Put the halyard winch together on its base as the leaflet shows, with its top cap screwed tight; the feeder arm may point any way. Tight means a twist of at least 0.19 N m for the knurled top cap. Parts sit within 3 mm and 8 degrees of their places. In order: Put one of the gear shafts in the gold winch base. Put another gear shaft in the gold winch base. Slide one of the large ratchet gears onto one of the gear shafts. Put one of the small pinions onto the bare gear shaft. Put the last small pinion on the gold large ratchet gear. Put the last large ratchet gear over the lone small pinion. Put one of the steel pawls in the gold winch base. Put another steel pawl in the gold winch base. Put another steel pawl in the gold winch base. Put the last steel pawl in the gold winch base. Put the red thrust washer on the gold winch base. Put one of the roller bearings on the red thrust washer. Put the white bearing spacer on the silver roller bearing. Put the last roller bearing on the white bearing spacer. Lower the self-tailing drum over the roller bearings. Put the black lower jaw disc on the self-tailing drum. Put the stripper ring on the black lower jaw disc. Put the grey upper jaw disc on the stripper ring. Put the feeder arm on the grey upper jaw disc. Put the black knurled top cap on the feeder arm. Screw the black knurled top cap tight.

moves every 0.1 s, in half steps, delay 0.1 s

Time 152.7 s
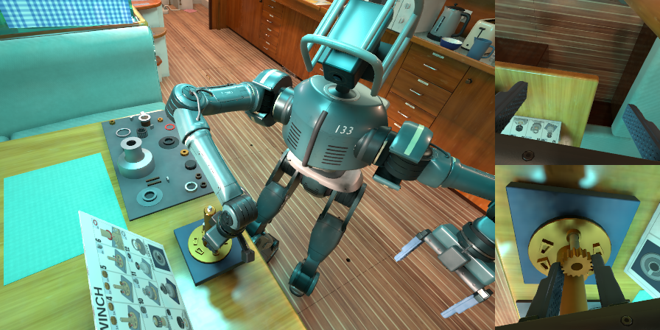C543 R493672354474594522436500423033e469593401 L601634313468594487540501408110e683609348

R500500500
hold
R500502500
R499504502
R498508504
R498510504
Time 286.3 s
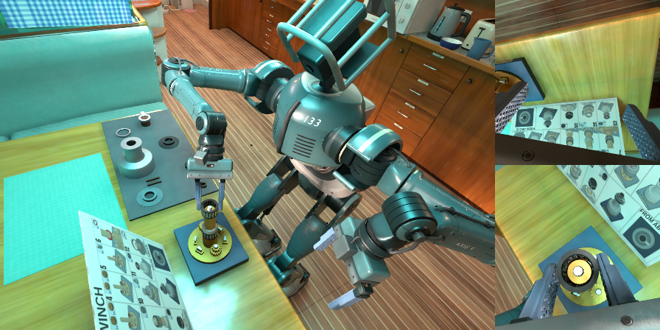C543 R489645361504582443400500492044e450601458 L552634316466594498507501400110e641610321

R500508500
R500520500
R500534500
R500542500
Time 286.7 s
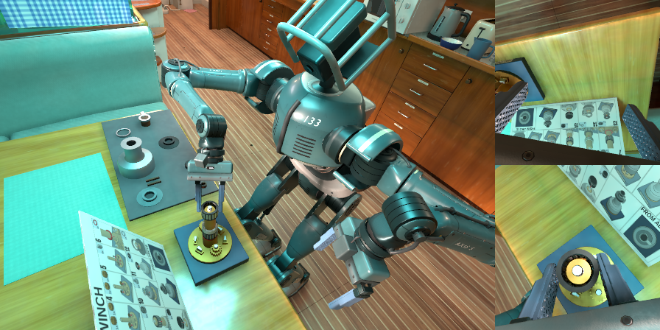C543 R489648361504582443400500492044e450602458 L552634316466594498507501400110e641610321

R500546500
R500544500
R500536500
R500526500
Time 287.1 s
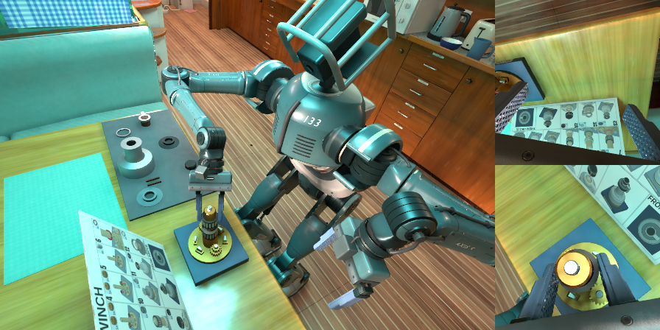C543 R489658361504582443400500492044e450607458 L552634316466594498507501400110e641610321

hold
R499504502500500500515
R500500500500500500513
R500500500
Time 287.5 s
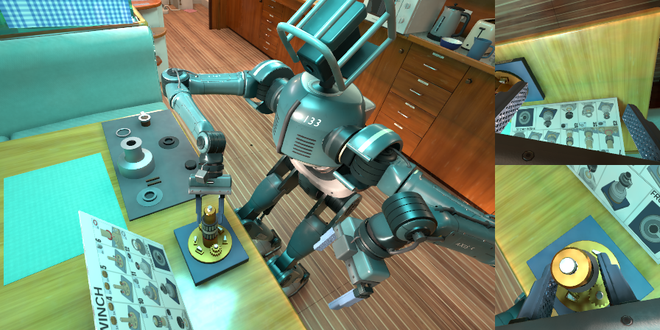C543 R489660361504582443400500492050e450609458 L552634316466594498507501400110e641610321

hold
R499498502
R499484511
R497468523
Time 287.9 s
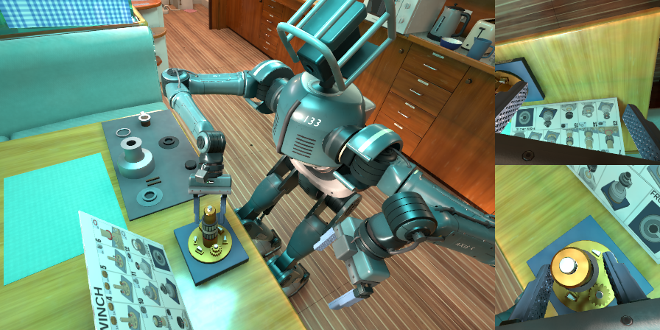C543 R489660361504582443400500492057e450609458 L552634316466594498507501400110e641610321

R485456540e495472543
R471452557500500500540e494466570
R445458577500502500540e497480598
R419468590500502500540e503496624
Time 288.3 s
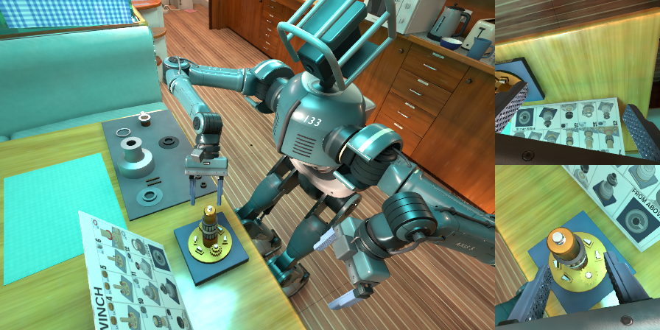C543 R484650371504582442400500493064e449604468 L552634316466594498507501400110e641610321

R404476596501502498535
R400482596501504498500
R397488597502504501500
R396492596
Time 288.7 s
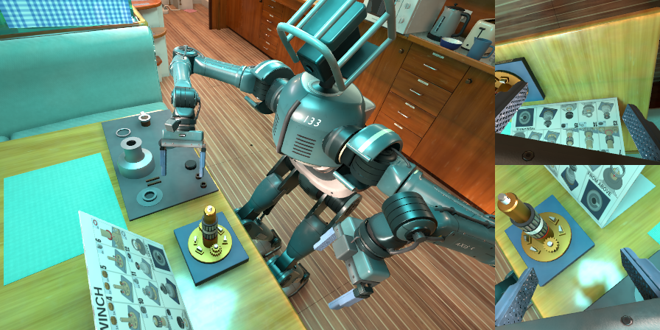C543 R464645392503582442400500495100e451605495 L552634316466594498507501400110e641610321

R395496593500504500500
R396500591
R395504593502504501500e535506558
R395506593502504501500e529500543
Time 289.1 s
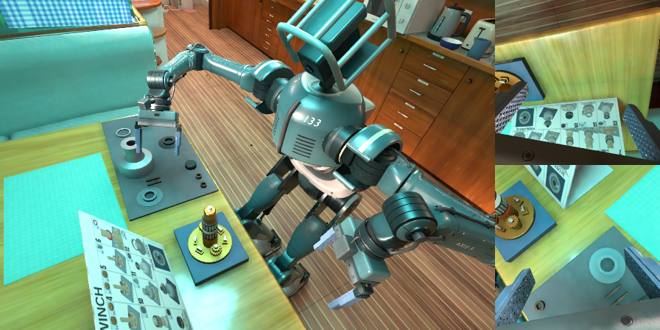C543 R441645412502582442400500497104e459609514 L552634316466594498507501400110e641610321

R396510591
R397518589500504500500
R401528585
R411532575502504501500
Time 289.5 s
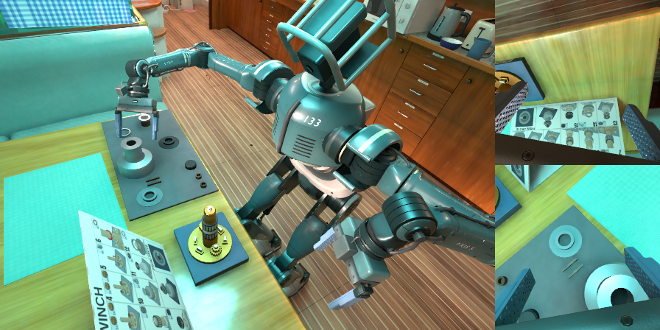C543 R418647431500582442400500500104e464610522 L552634316466594498507501400110e641610321

R440536552
R470536527
R488522509
hold
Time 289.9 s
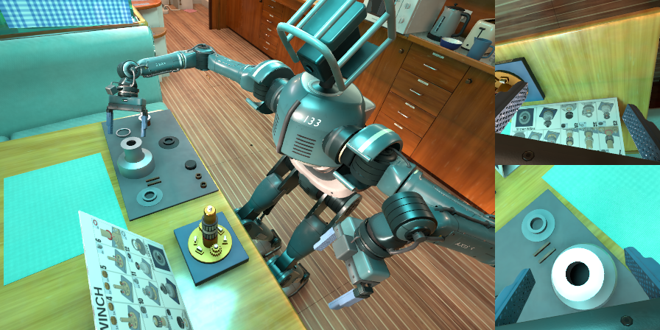C543 R407655441500582443400500501104e464612522 L552634316466594498507501400110e641610321

hold
hold
hold
R503508499500500500482
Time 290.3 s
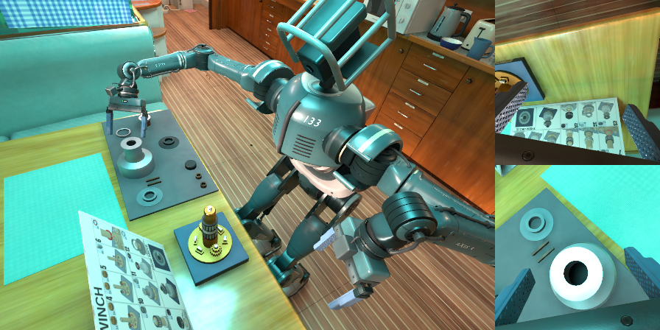C543 R407655441499582443400500501104e464612522 L552634316466594498507501400110e641610321

R506518501
R509530500
R511538501
R507538499
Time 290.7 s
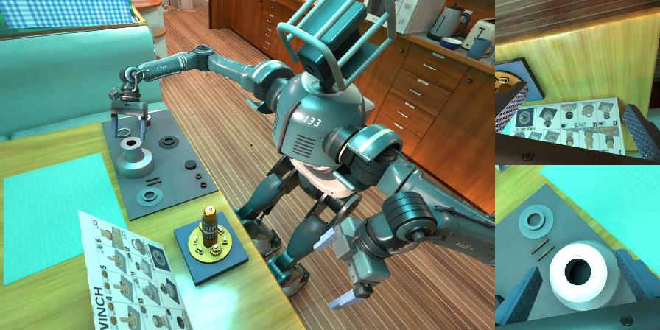C543 R408660441499582443400500501086e465613523 L552634316466594498507501400110e640610321

R502534501
R500528500
R500522500
R500512500
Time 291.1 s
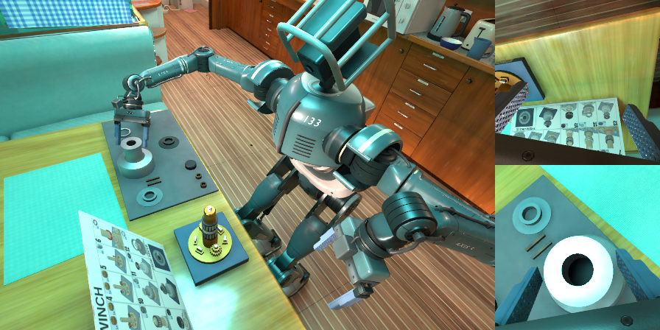C543 R409666441499582443400500501086e465614523 L552634316466594498507501400110e640610321

R500504500500500500460
R500500500500500500460
R500500500500500500460
R500500500500500500460
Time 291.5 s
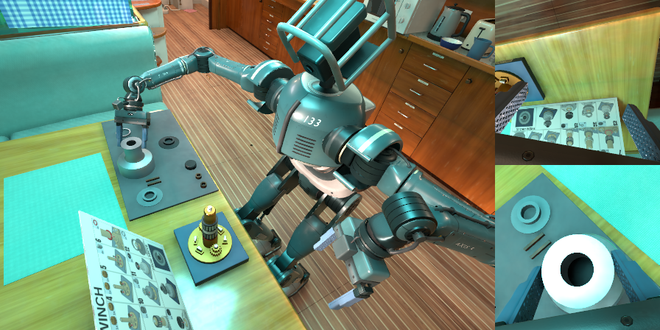C543 R409667441499582443400500501072e465614523 L552634316466594498507501400110e640610321

R500500500500500500490
R500500500500500500490
R500500500500500500490
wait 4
R500486500
R503470499
R509440487
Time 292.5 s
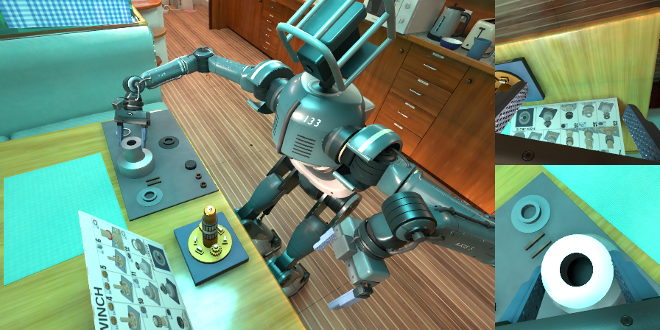C543 R409667441500582443400501501071e465614523 L552634316466594498507501400110e641610321

R522420476
R541406458
R558406443497498501500e497476494
R571410427497496501500e489472483
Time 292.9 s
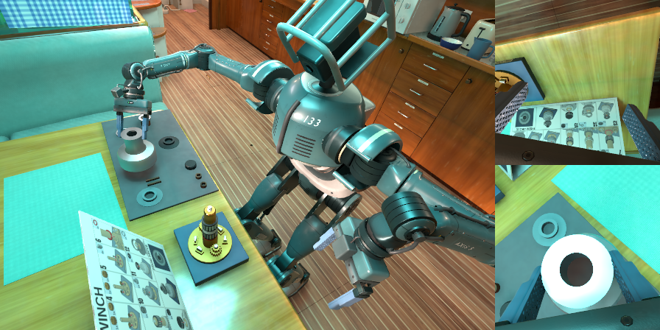C543 R415650435499582443400500501071e465612523 L552634316466594498507501400110e640610321

R580418420
R584428416500496500500
R585432414
R587438411497496501500
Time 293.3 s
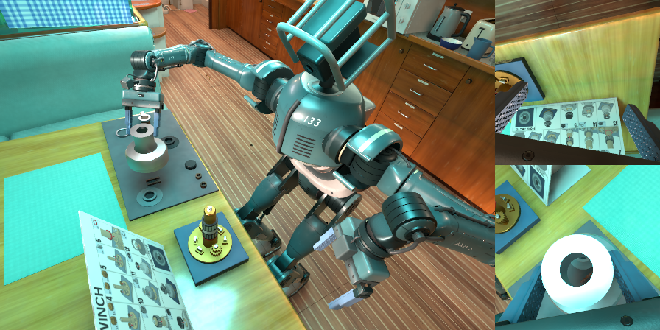C543 R433634417501583444400500499071e461606518 L552634316466594498507501400110e641610321

R590442410
R589448412498496499500e473458428
R590450410
R591454408498498499500
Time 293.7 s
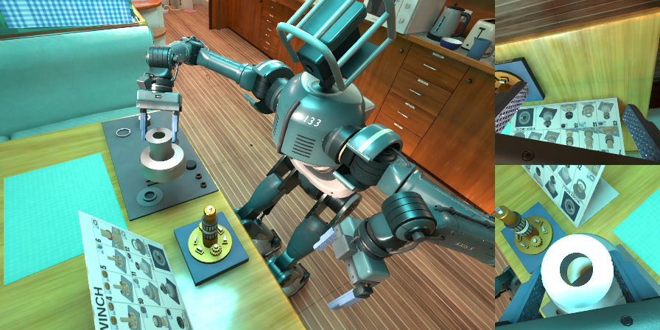C543 R452623398502582443400500497071e455599504 L552634316466594498507501400110e640610321

R594458408498496499500
R593462409
R594468408499496502500e505450395
R590478410e514454396
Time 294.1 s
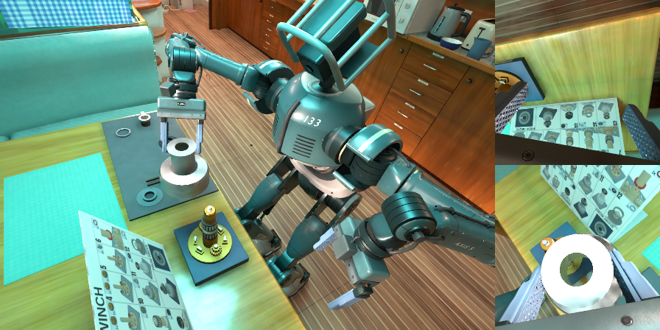C543 R472615378503582443400500495071e452590483 L552634316466594498507501400110e640610321

R582490417e518466405
R560512439498498499500e513486430
R536532463e504504459
R515546485e496516482
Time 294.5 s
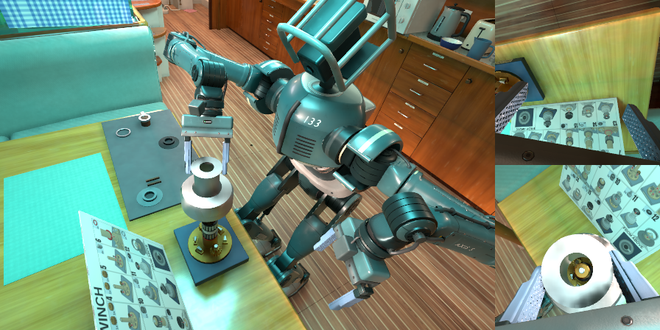C543 R488616362504582443400500493071e455583462 L552634316466594498507501400110e640610320

R503550499e492520498
R496550503e492522502
R496550503e493524501
R499550502e493522501
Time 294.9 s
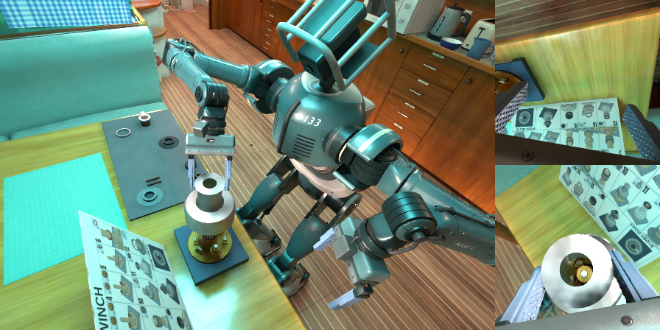C543 R489627361504582443400500493071e454587460 L552634316466594498507501400110e641610321

R501550503e495522497
R499540502e496518500
R499530502e497516496
R499512502e499508497
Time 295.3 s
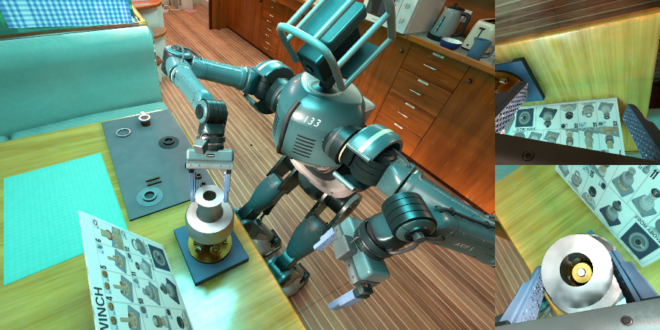C543 R489638361504582443400500493071e452592459 L552634316466594498507501400110e641610321

R501502503
hold
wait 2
R500500500
R500504500
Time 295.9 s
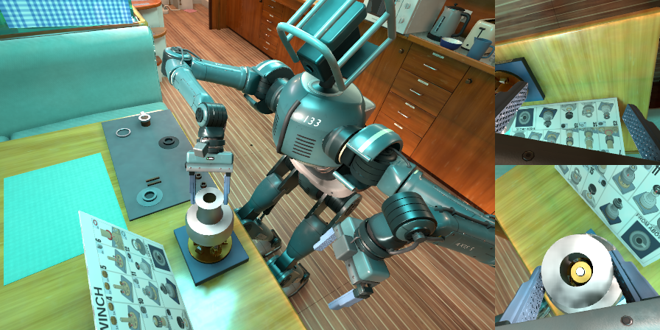C543 R489639361504582443400500493071e452593459 L552634316466594498507501400110e641610321

R501506503
R501506503
R501506503
R502508501
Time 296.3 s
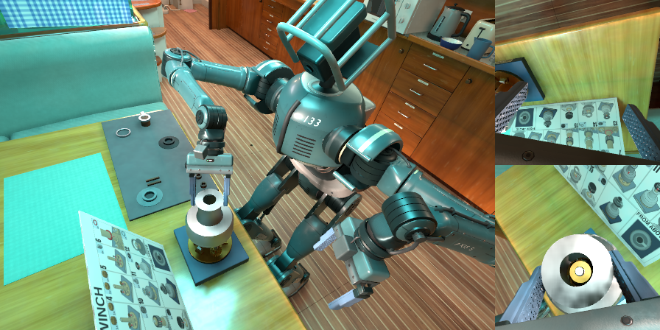C543 R489641361504582443400500493071e452594459 L552634316466594498507501400110e641610321

R500508500
R500506500
R501506503
R501506503
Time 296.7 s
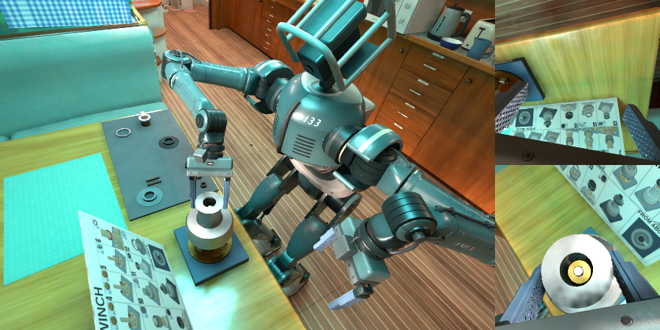C543 R489644361504582443400500493071e451595459 L552634316466594498507501400110e641610321

R499506502
R500506500
R500508500
R502508501
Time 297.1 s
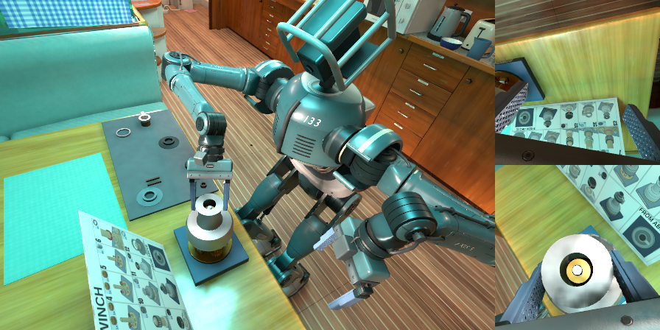C543 R489646361504582443400500493071e451597459 L552634316466594498507501400110e641610321

R501506503
R501506503
R500506500
R500508500e501498498
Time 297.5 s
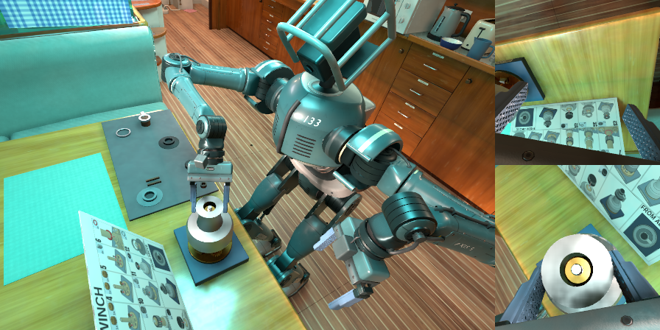C543 R489648361504582443400500493071e451598459 L552634316466594498507501400110e641610321

R500508500
R501506503
R501506503
R499506502
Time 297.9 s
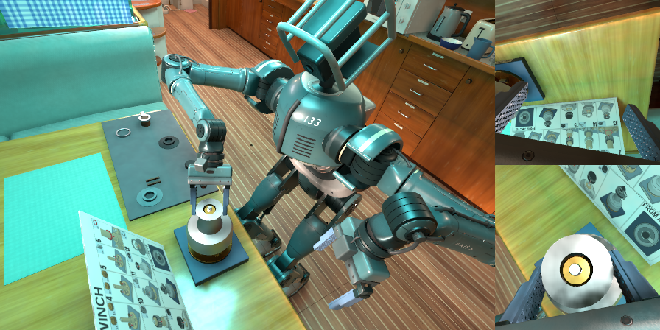C543 R489651361504582443400500493071e451598458 L552634316466594498507501400110e641610321

R500506500
R500506500
R500508500
R499508502
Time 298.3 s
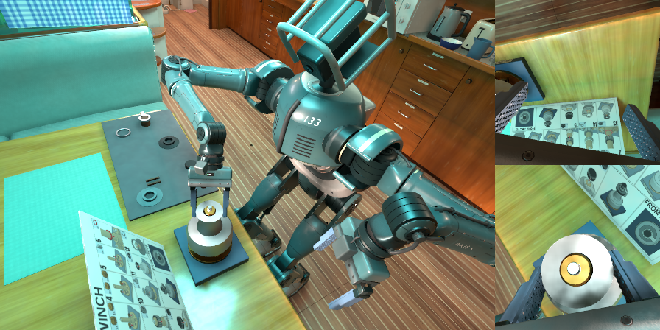C543 R489653361504582443400500493071e451600458 L552634316466594498507501400110e641610321

R499506502
R500506500
R500506500
R500506500
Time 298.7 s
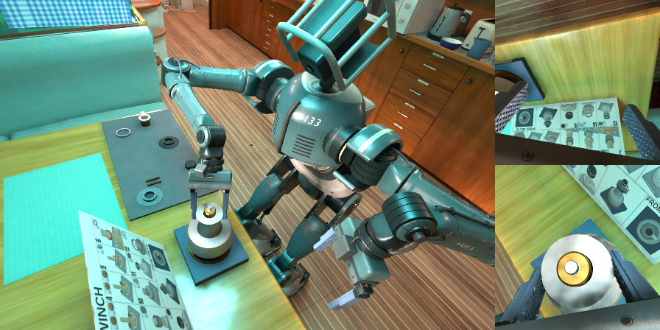C543 R489656361504582443400500493071e450601458 L552634316466594498507501400110e641610321

R499506502
R499508502
R500508500
R500506500
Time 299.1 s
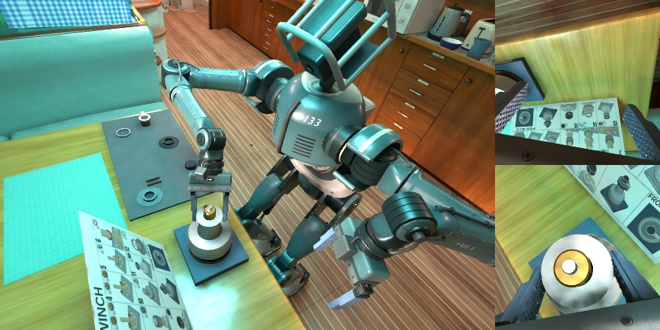C543 R489658361504582443400500493071e450602458 L552634316466594498507501400110e641610321

R499506502
R499508502
R500508500
R500506500
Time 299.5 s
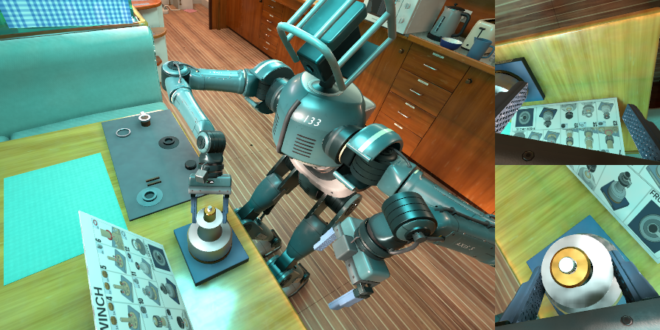C543 R489660361504582443400500493071e450604458 L552634316466594498507501400110e641610321

hold
R500496500
hold
hold
hold
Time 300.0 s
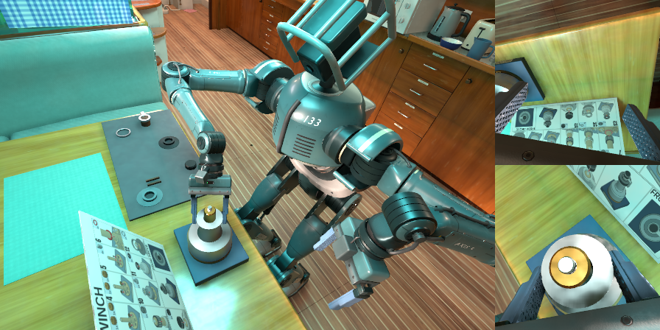C543 R489660361504582443400500493071e450604458 L552634316466594498507501400110e641610321

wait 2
R500498500500500500516
hold
R500486509
R498476524
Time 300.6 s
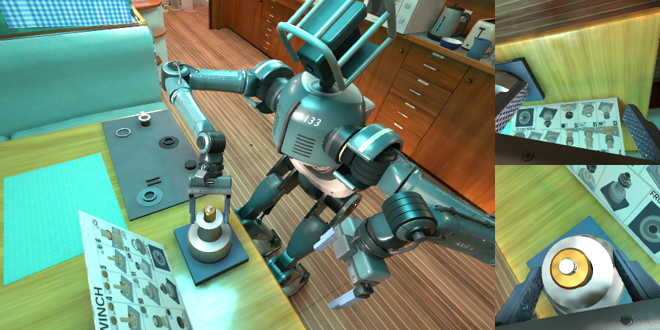C543 R489660361504582443400500493084e450604457 L552634316466594498507501400110e641610321

R491464541500498500500
R485462558500496500492
R469474586500494500500
R457490609500490500500e502502635
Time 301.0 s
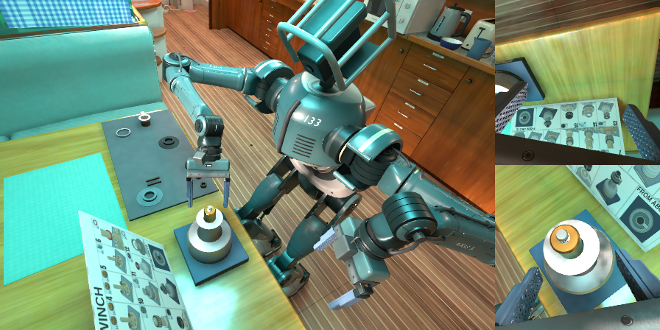C543 R486652371505582442400500491080e449601467 L552634316466594498507501400110e641610321

R449500618500488500500e514510649
R447508619503488499500
R444516620503486499500
R444520620502486501500
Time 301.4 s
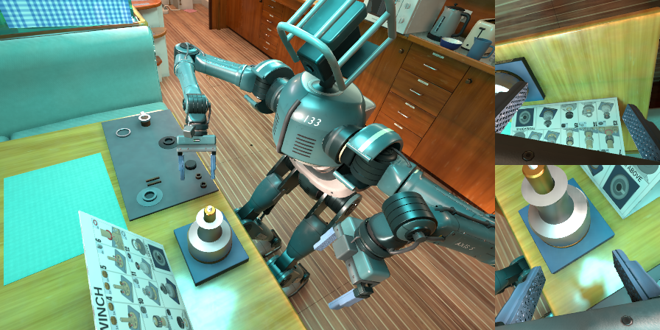C543 R475652396510582443402500483079e452603497 L552634316466594498507501400110e641610321

R444524620502488501500
R445526618501488498500
R443528617501486498500
R442528619502486501500
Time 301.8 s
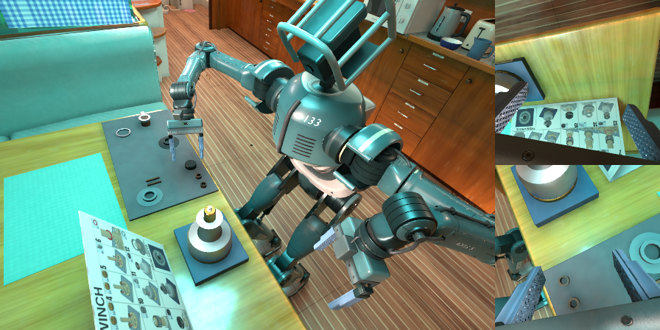C543 R463657422515581444404500473079e466610524 L552634316466594498507501400110e641610321

R443530617502486501500
R443534617503486499500
R443538617503488499500
R444540615502488501500
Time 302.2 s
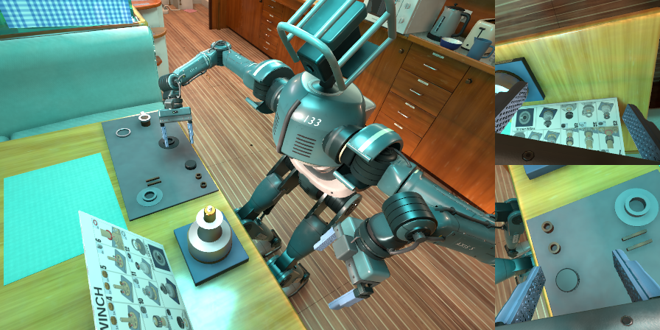C543 R451664447521582446407500464079e481612537 L552634316466594498507501400110e641610321

R445542614502486501500e521506511
R444546611500486500500e510506503
R449552602501488498500e497502496
R457554588502490501500e487500491
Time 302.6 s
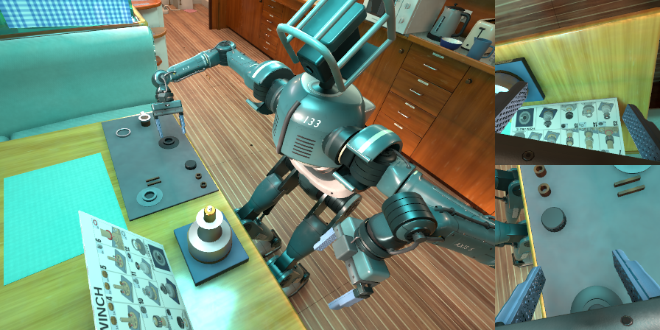C543 R439673471526581448411499455079e486613541 L552634316466594498507501400110e640611320

R470548559
R485538533502496501500
R493522512
hold
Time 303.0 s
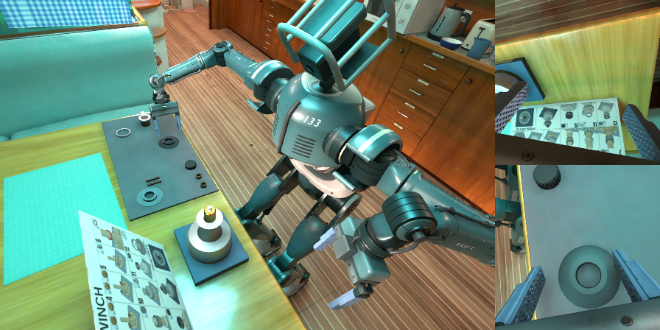C543 R433682482528582449413500451079e483613539 L552634316466594498507501400110e640610321

hold
hold
R496508500500500500482
R492518498
R489526499
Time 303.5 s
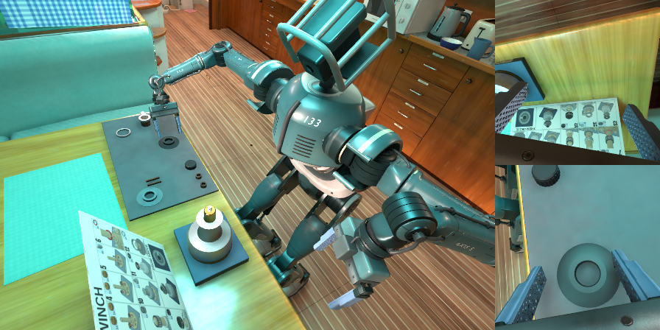C543 R433683482528582450413499451072e482613539 L552634316466594498507501400110e640610321

R489530499502500501500
R493530501
R498522499
R500512500
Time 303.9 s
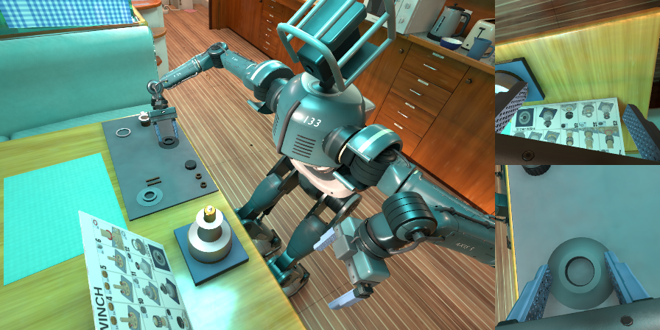C543 R431689482528582450413500451061e479614536 L552634316466594498507501400110e640610321

R500504500500500500460
R500500500500500500460
R500502500500500500460
R500500500500500500460
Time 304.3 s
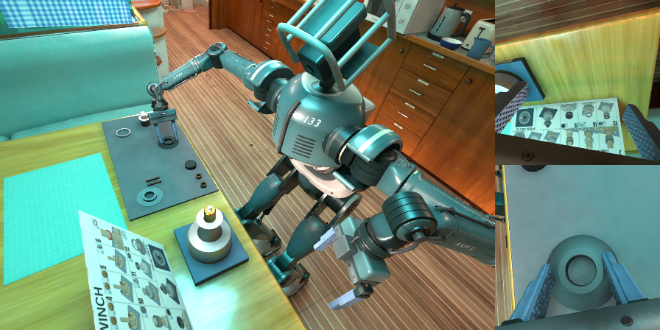C543 R431690482528582450413500451051e479614536 L552634316466594498507501400110e640610321

R500502500500500500490
R500502500500500500490
R500502500500500500490
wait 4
R503486495
R508470481
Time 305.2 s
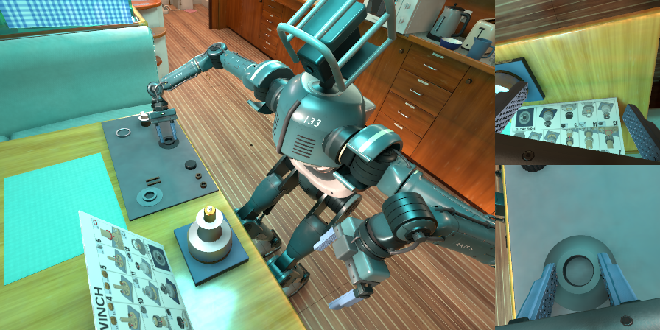C543 R431690482528582450413500451047e479614536 L552634316466594498507501400110e640610321

R520456454
R534450425500498500500
R543444405
R550442395498498499500
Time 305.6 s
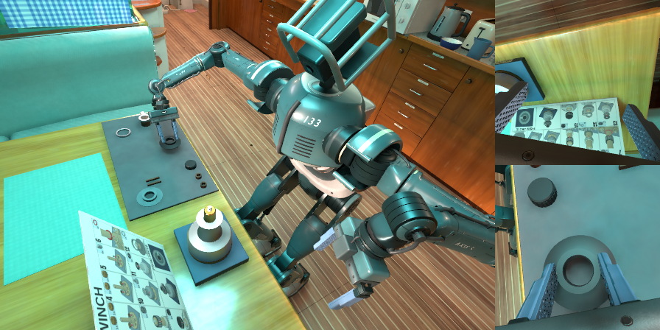C543 R436681470528582451413500450047e481613537 L552634316466594498507501400110e640610321

R552444392498498499500
R553446390
R551446389498498499500e460492469
R553446390
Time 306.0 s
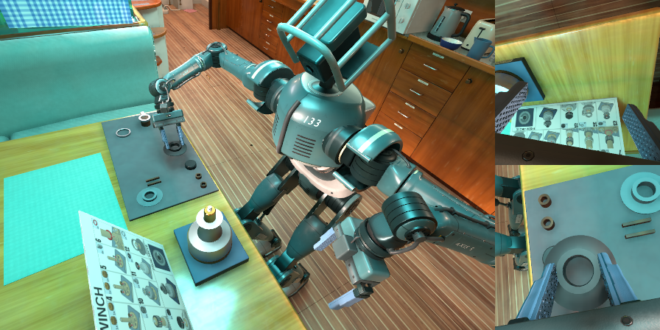C543 R448669447529582451414500449047e477613535 L552634316466594498507501400110e640610320

R553448390500498500500
R553452390
R551450389498498499500
R553452390498496499500
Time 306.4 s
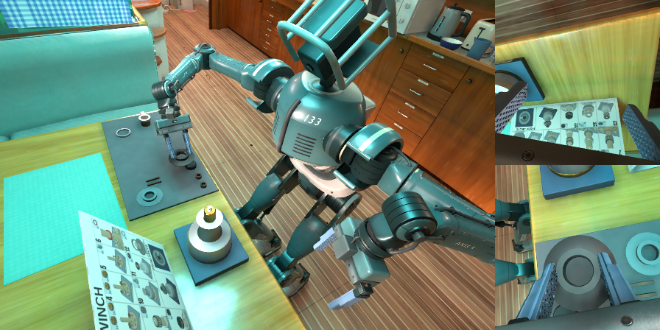C543 R459658423529582452415500448047e466611524 L552634316466594498507501400110e641609321

R554452388e448440403
R554454388
R553452386500500500500
R555456386498498499500
